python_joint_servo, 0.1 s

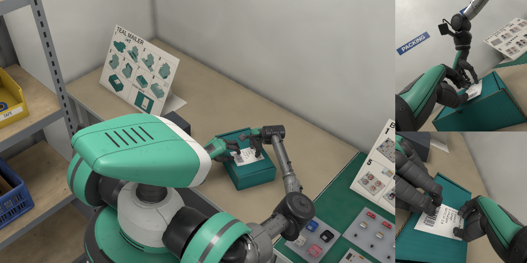R joints 78 14 -75 63 71 -54 -3, 623 41 90, 0 0 -100, 66 75 0, 31, tips 15 24 125, 21 71 126, 4 70 125, -12 69 122, -27 72 109. L joints 49 57 -77 117 132 38 -72, 538 82 110, 71 -32 -63, -58 26 -77, 18, tips 16 -31 124, 23 -63 125, 6 -63 125, -10 -40 66, -21 -39 60. Torso joints 254. Base. Camera -379 -485 1269, 56 45 -70, 63 -77 0
right.servo_j([1.365, 0.250, -1.307, 1.105, 1.243, -0.946, -0.047])
right.gripper.move(0.031)
right.move_thumb(0.015, 0.024, 0.125)
right.move_index(0.021, 0.071, 0.126)
right.move_middle(0.004, 0.070, 0.125)
right.move_ring(-0.012, 0.069, 0.122)
right.move_little(-0.027, 0.072, 0.109)
left.servo_j([0.855, 0.989, -1.344, 2.034, 2.303, 0.658, -1.263])
left.gripper.move(0.018)
left.move_thumb(0.016, -0.031, 0.124)
left.move_index(0.023, -0.063, 0.125)
left.move_middle(0.006, -0.063, 0.125)
left.move_ring(-0.010, -0.040, 0.066)
left.move_little(-0.021, -0.039, 0.060)
torso.move(0.254)
base.move(0.000, 0.000, 0.000)

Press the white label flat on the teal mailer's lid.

right.servo_j([1.362, 0.244, -1.310, 1.092, 1.246, -0.947, -0.053])
right.gripper.move(0.034)
right.move_thumb(0.015, 0.025, 0.125)
right.move_index(0.021, 0.072, 0.126)
right.move_middle(0.004, 0.073, 0.126)
left.servo_j([0.844, 1.060, -1.338, 2.105, 2.307, 0.665, -1.256])
left.move_thumb(0.015, -0.031, 0.125)
left.move_middle(0.006, -0.064, 0.125)
left.move_little(-0.021, -0.039, 0.059)
